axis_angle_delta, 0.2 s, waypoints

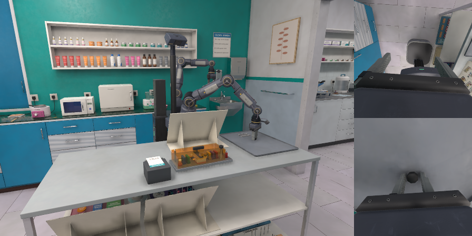R 491 -502 19, 0 0 -100, -87 -50 0, 36. L 419 151 384, 0 0 -100, 0 -100 0, 110. Base. Camera -479 -1739 537, 26 94 -23, 96 -27 -1

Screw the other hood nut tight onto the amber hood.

right position: 0.0 0.0 0.6; rotation: 0.99 0.17 0.04 0.3; gripper: 1.9
left position: 0.1 0.0 0.0; rotation: -0.66 -0.75 -0.02 0.1
base: -0.1 0.0 0.0
